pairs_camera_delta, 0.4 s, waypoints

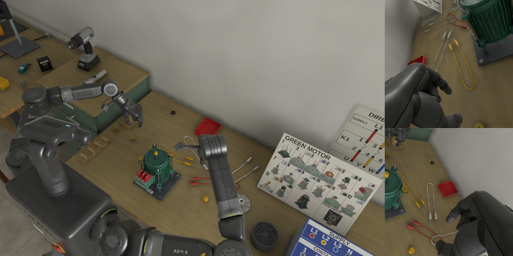R 36 106 1076, -6 66 75, -1 -75 66, 20, tips 15 22 124, 15 71 125, 7 44 74, -10 40 66, -21 39 60. L -285 -18 1433, -5 66 75, -96 -23 13, 22, tips 15 -21 125, 15 -73 126, 6 -43 74, -10 -40 66, -21 -39 60. Base. Camera 1225, 5 -66 -75

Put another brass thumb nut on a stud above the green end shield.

R: position x=+0 y=+0 z=+0 thumb thumb_x=+0 thumb_y=+0 thumb_z=+0 index index_x=+0 index_y=+0 index_z=+0 middle middle_x=+0 middle_y=+0 middle_z=+0 ring ring_x=+0 ring_y=+0 ring_z=+0 little little_x=+0 little_y=+0 little_z=+0 | L: position x=-29 y=+44 z=+87 rotation rx=+0.8 ry=-6.9 rz=-7.9 grip=+1 thumb thumb_x=+0 thumb_y=+0 thumb_z=+0 index index_x=+0 index_y=+0 index_z=+0 middle middle_x=-1 middle_y=+0 middle_z=+0 ring ring_x=-1 ring_y=+0 ring_z=+0 little little_x=+0 little_y=+0 little_z=+0 | base forward=+0 left=+0 turn_left=+0.0
